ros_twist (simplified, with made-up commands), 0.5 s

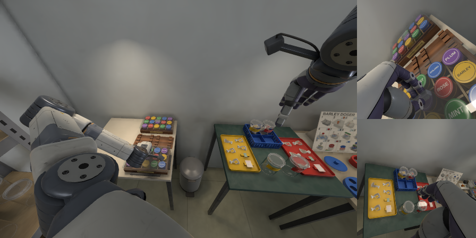R 519 -1 505, 0 0 -100, 100 0 0, 96, tips 15 -12 123, 21 106 124, 4 106 125, -13 107 122, -28 104 102. L 312 463 80, 0 21 -98, -79 -60 -13, 4, tips 15 -38 123, 24 -56 125, 6 -57 125, -9 -40 59, -19 -37 58. Base. Camera 115 54 712, 59 49 -65, 64 -77 0

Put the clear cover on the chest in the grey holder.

right_twist: {linear: {x: 0.000, y: 0.000, z: 0.000}, angular: {x: 0.00, y: 0.00, z: 0.00}}
right_gripper: {position: 0.096}
right_thumb: {thumb_x: 0.000, thumb_y: 0.000, thumb_z: 0.000}
right_index: {index_x: 0.000, index_y: 0.000, index_z: 0.000}
right_middle: {middle_x: 0.000, middle_y: 0.000, middle_z: 0.000}
right_ring: {ring_x: 0.000, ring_y: 0.000, ring_z: 0.000}
right_little: {little_x: 0.000, little_y: 0.000, little_z: 0.000}
left_twist: {linear: {x: 0.000, y: 0.000, z: -0.001}, angular: {x: 0.00, y: 0.00, z: 0.00}}
left_gripper: {position: 0.020}
left_thumb: {thumb_x: -0.005, thumb_y: 0.056, thumb_z: 0.016}
left_index: {index_x: 0.004, index_y: -0.037, index_z: 0.009}
left_middle: {middle_x: 0.001, middle_y: -0.033, middle_z: 0.009}
left_ring: {ring_x: 0.000, ring_y: 0.001, ring_z: 0.005}
left_little: {little_x: -0.003, little_y: -0.003, little_z: 0.000}
cmd_vel: {linear: {x: 0.000, y: 0.000}, angular: {z: 0.000}}
